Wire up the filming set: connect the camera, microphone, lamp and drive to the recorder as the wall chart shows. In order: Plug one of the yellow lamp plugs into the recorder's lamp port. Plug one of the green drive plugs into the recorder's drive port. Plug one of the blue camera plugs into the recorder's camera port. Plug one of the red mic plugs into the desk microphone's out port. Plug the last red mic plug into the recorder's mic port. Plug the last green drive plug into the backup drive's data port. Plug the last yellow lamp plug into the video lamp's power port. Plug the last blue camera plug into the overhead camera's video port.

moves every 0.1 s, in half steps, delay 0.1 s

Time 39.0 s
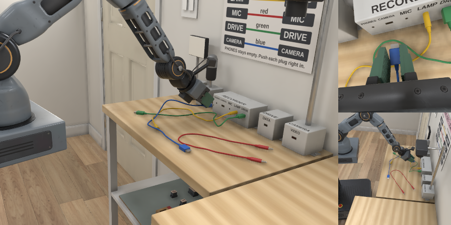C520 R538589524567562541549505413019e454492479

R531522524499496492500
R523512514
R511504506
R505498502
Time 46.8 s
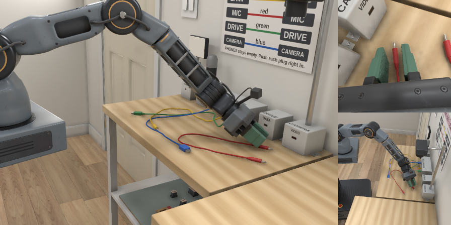C520 R571600468573557462454500411025e471516471

hold
hold
R500500500500500500475
R500500500
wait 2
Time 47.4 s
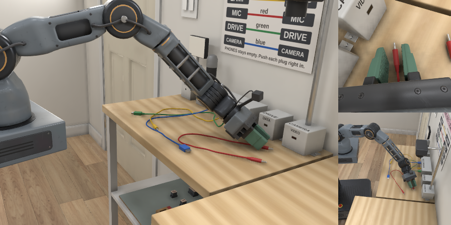C520 R571601468573557462454500411025e471518471

hold
hold
hold
hold
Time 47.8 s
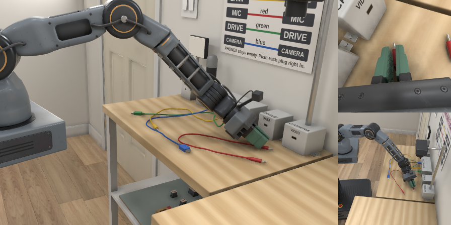C520 R571601468573557462454500411008e471518471

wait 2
R498496501
R497488503
R493472509500498500500
R488454518500496500500
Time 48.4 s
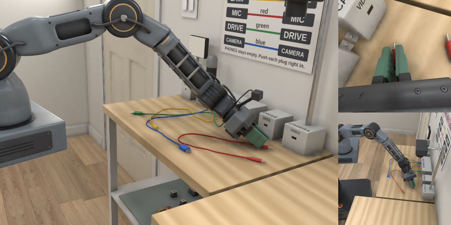C520 R571600468573557462454500411008e471517471

R475442539500488500500
R462440559500478500500
R450456579500472500500
R443476588500468500500
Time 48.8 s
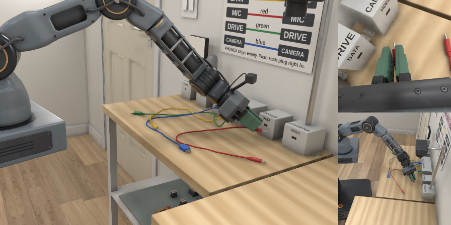C520 R566589476577556469463500407008e466505473

R440492596500466500500
R438498597500466500500
R438502597500466500500
R438502597500466500500
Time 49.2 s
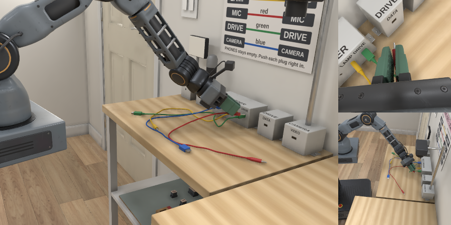C520 R553586496582556488486500401008e458496478

R437502595501464502500
R437500595501464502500
R437500595500466500500
R438500597500466500500
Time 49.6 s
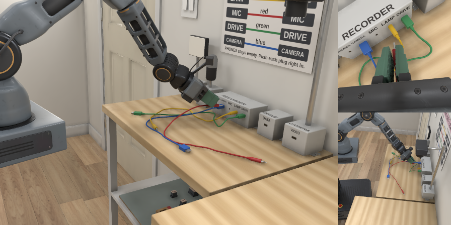C520 R540586516582557510512500401008e452492484

R436500598500466500500
R436502596500466500500
R443504597500466500500
R455510594501470502500
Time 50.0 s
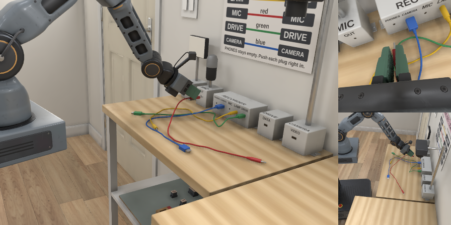C520 R527586537577556529536499407008e446491490

R486522577501480502500
R517532556500490500500
R529528533
R525516518
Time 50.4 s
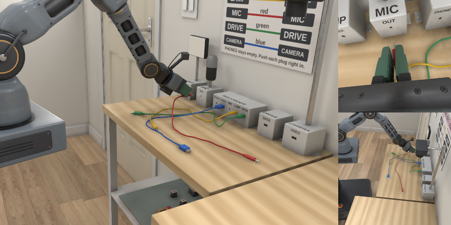C520 R523591554571557541550500413008e446497496

R516504507
R510500502
R504500500
hold
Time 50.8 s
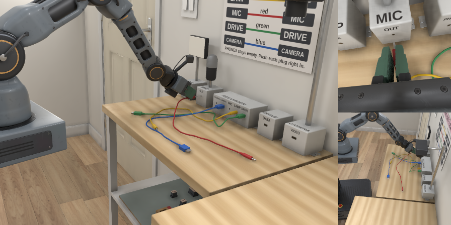C520 R526593557571557541550500413008e448501498

hold
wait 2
R505498502
R509498505
R509500507
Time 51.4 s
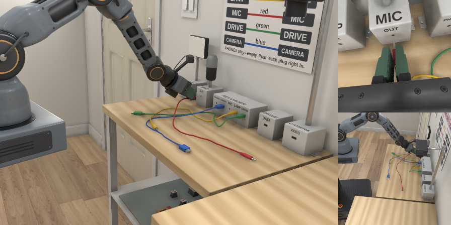C520 R527593557571557541550500413008e449501498

R509500505
R509500505
R509500505
R509500505
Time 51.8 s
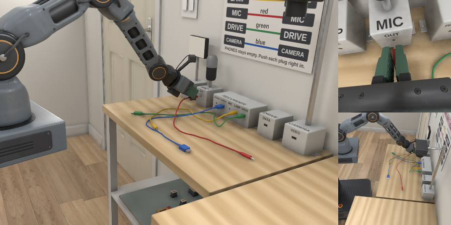C520 R529592558571557541550500413008e449503498

R509500505
R509498505
R509498505
R511500506
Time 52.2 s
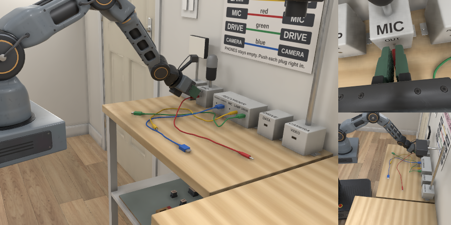C520 R531593559571557541550500413008e450504498

R514500507
R512500508
R514498507
R516498508
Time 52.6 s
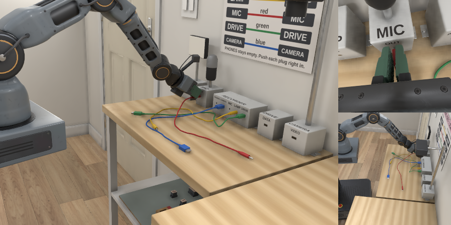C520 R532593560571558541550500413008e450505499

R517498510
R515498509503500497500
hold
hold
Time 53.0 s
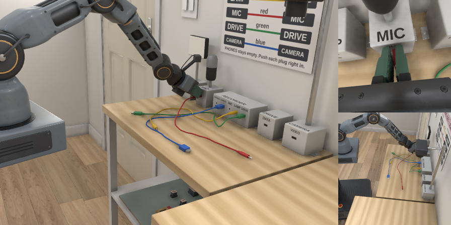C520 R533593560571558541550500413008e451506499

R503498503
R497498499
hold
hold
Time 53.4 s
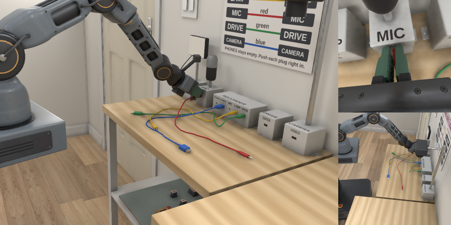C520 R533593560571557541550500413008e451505499

hold
R499498498500500500510
hold
hold
hold
